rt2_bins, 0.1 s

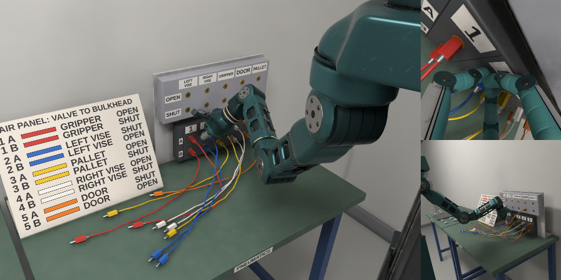R 548 -396 112, 64 -41 -65, -19 -90 38, 2, tips 0 -12 151, -3 -2 144, -11 6 150. Base. Camera -2 603 739, 41 -76 -50, -87 -50 5

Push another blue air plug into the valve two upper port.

0 126 128 128 128 128 128 223 128 128 128 128 128 128 128 128 128 128 128 128
